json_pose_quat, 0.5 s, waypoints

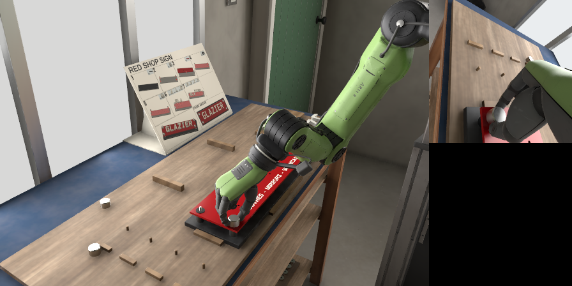R 489 -300 67, -5 -12 -99, 93 -36 0, 8, tips 14 31 124, 17 63 125, 6 44 70, -10 41 62. Base. Camera 982 126 579, -63 -63 -45, -71 71 1
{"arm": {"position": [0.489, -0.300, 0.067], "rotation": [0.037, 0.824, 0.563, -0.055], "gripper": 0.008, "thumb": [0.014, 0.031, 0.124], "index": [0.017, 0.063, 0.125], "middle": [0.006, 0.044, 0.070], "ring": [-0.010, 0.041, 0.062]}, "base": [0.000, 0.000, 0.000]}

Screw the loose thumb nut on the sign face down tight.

{"arm": {"position": [0.489, -0.300, 0.068], "rotation": [0.037, 0.824, 0.563, -0.054], "gripper": 0.013, "thumb": [0.005, 0.028, 0.124], "index": [0.025, 0.066, 0.125], "middle": [0.006, 0.044, 0.069]}}
